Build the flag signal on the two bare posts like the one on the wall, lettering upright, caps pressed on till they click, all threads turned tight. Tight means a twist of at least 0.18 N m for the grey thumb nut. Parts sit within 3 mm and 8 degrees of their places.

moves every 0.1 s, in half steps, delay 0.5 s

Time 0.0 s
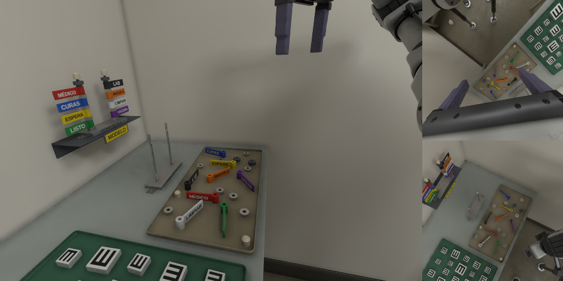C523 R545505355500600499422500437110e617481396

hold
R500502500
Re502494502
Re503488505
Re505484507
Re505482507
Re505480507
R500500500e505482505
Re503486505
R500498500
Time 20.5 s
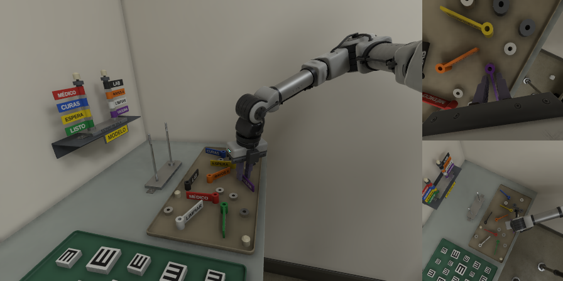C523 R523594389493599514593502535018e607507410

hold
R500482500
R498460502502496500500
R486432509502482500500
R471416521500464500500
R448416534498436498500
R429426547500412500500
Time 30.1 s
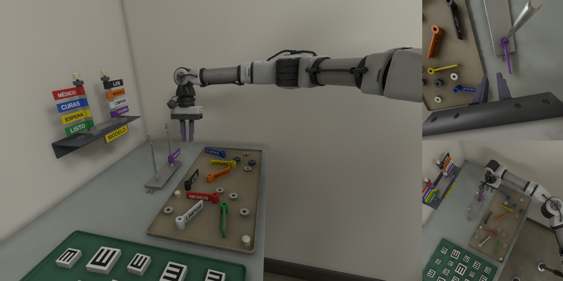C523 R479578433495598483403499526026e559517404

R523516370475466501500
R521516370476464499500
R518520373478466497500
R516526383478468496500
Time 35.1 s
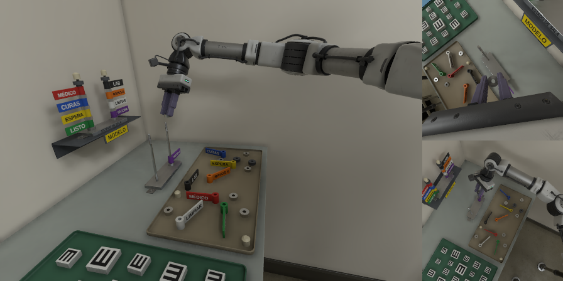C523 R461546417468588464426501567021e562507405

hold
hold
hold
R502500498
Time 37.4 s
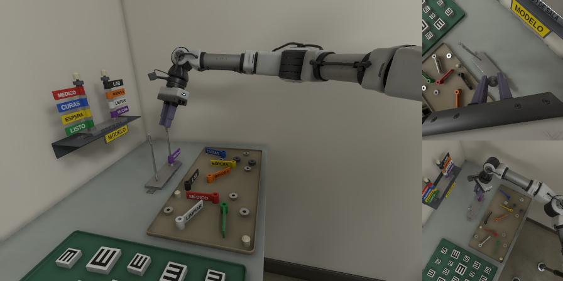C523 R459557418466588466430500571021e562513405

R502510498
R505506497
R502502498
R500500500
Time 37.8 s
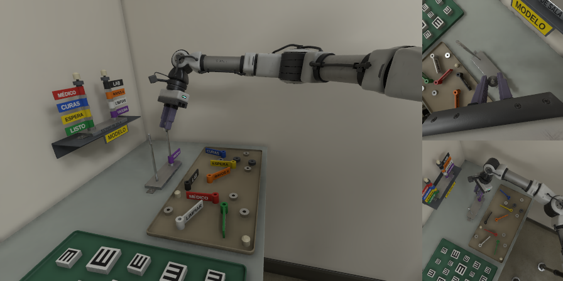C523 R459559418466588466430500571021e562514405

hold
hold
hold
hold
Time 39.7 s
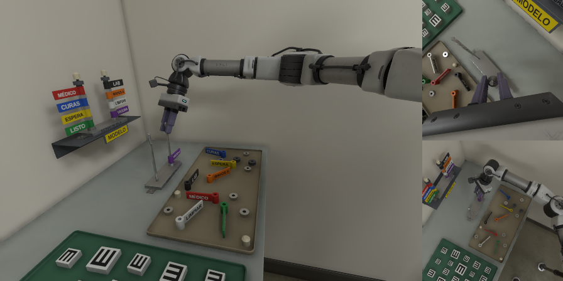C523 R459562418466588466430500571021e562515405

R502566502
R500570500
R500566500
R502550500
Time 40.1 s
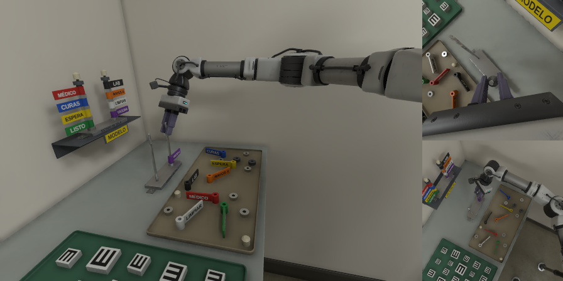C523 R459565418466588466430500571021e562516405

R502532500
R502518500
R500512500500500500511
hold
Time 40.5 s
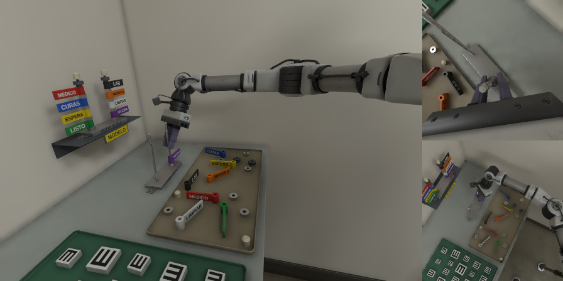C523 R459579418466588466430500572021e562523405

hold
hold
hold
hold
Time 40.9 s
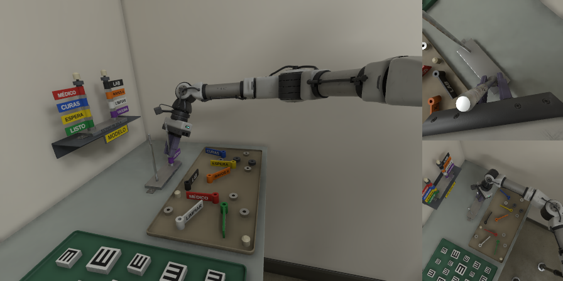C523 R459585419465588466430500572021e562527404

hold
R509490508
R523476515
R549460520500498498500
R569452512503498495486
R577460475508496493500
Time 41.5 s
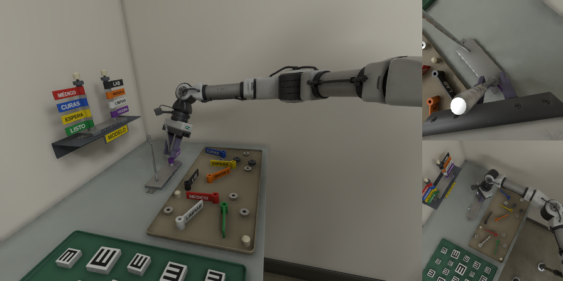C523 R459586419466588466430500572032e562527404

R571476433510494492500
R547494402508492489500
R522504384508492489500
R508510375508492489500
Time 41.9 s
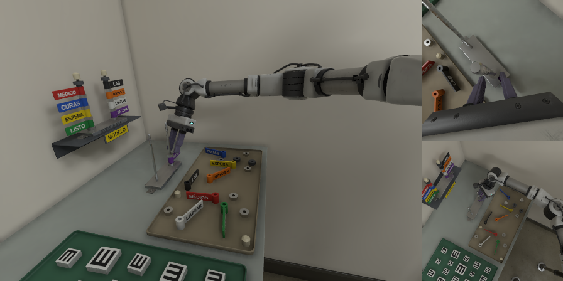C523 R465581421466588466430500571032e567525406

R504508374508494489500
R504508374510494492500
R503506376510494492500
R505508376508494491500
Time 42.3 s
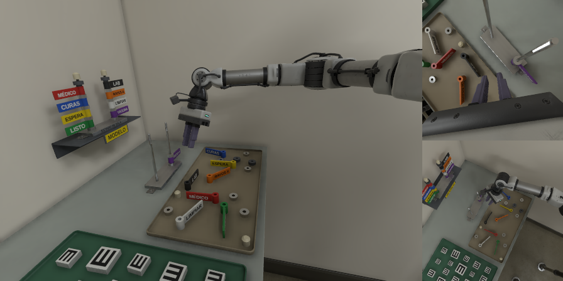C523 R479575409472592471427500569018e583519410

R505510378508494491500
R504516391508494491500
R503522409508494493500
R502530443505496497500
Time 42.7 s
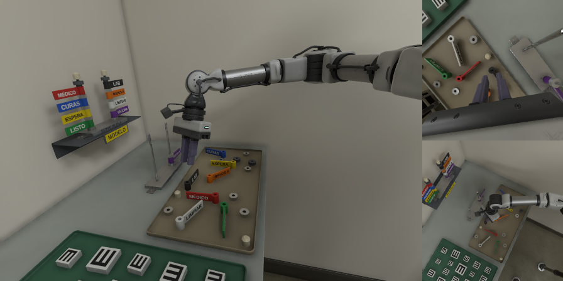C523 R481577382480595477424500565018e580514410

R501534478
R501526496
R500516500
R500506500
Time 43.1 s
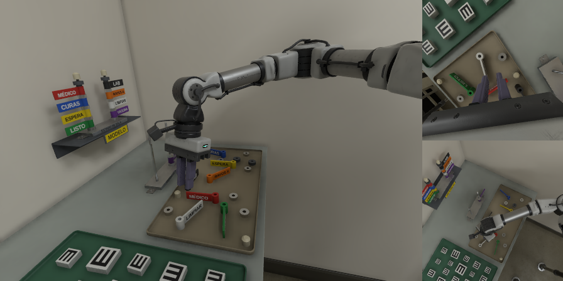C523 R482579356488598483421501562018e568510407

R500502500
hold
hold
R500514502
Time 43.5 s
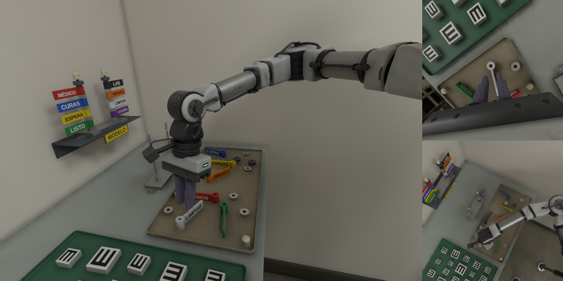C523 R483586349490598485420501560018e563511405

R500528500
R500534500
R500532500
R500524500
R500516500
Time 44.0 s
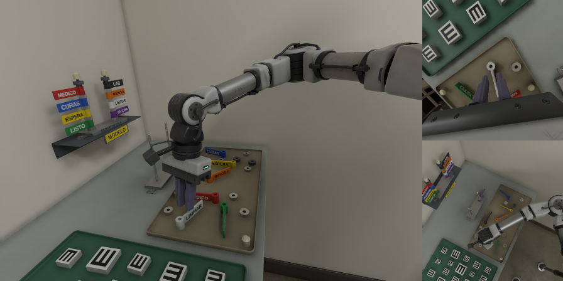C523 R483587349490598484420501560018e563512405

hold
hold
hold
R500500500500500500482
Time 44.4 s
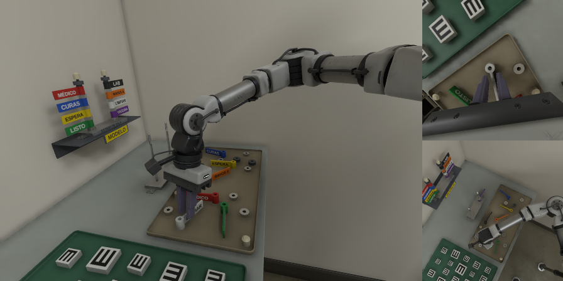C523 R482593349490598484420501560018e562515405

hold
hold
hold
hold
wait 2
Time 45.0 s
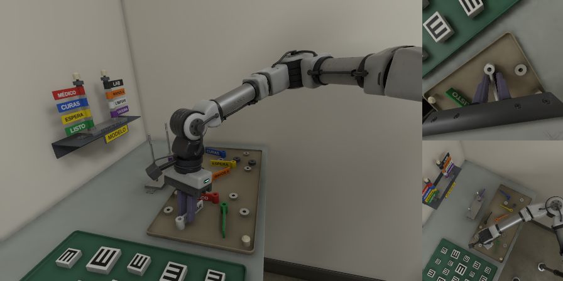C523 R482595349490598484420501560018e562516405

hold
hold
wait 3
R500482500
R499460504
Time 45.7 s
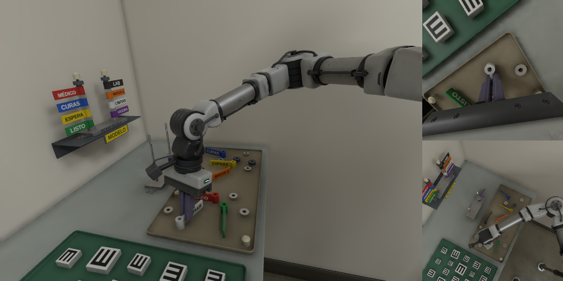C523 R482595349490598484420501560004e562516405

R496434518500498500500
R490416537500494500500
R482418568500490500500
R477428593500486498500
R474436607500486498500
R471438610500484500500
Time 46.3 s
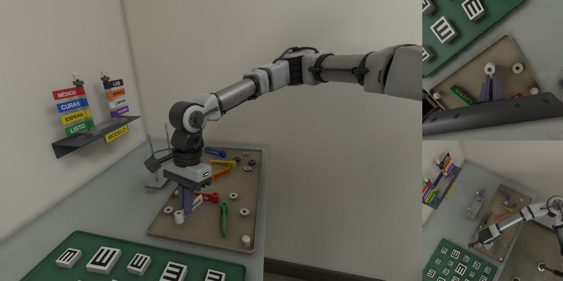C523 R482589350489598485420501560004e562514405

R471440612500484500500
R471440612500484500500
R472440613502484500500
R471440612502484500500
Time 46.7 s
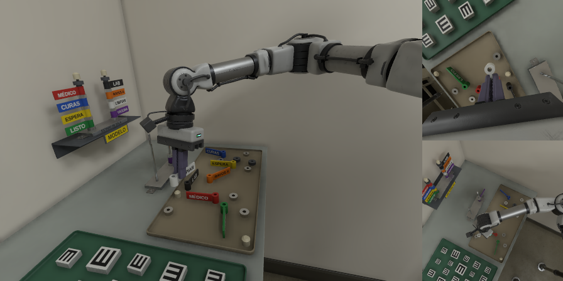C523 R478572366491598484415501553004e566507406

R471442610502484500500
R471444610502484500500
R473458603502484500500
R475476591502486500500
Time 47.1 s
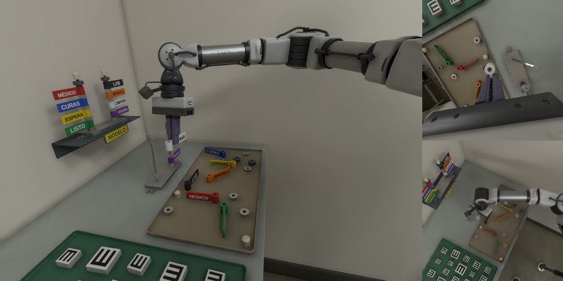C523 R471559390493598483410501543004e566503405

R483504560502492500500
R493530525
R498534508
R500522502
